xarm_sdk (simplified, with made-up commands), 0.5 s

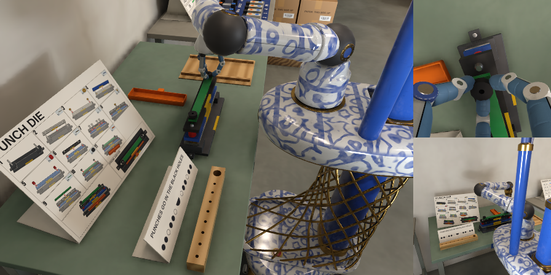R 424 -121 956, -2 0 -100, -69 73 1, 21, tips 0 -19 145, 17 9 146, -15 10 145. Base. Camera 234 854 1530, 15 -73 -66, -98 -20 0
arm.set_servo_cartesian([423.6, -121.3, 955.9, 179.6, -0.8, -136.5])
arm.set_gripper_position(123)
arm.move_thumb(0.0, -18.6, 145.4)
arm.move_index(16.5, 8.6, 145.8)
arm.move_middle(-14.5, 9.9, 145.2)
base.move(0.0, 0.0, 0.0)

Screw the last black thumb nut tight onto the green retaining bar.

arm.set_servo_cartesian([423.9, -122.2, 956.8, 179.4, -0.7, -125.7])
arm.set_gripper_position(109)
arm.move_thumb(0.0, -19.6, 145.4)
arm.move_index(16.5, 8.8, 145.8)
arm.move_middle(-14.7, 10.4, 145.2)
base.move(0.0, -0.1, 0.0)
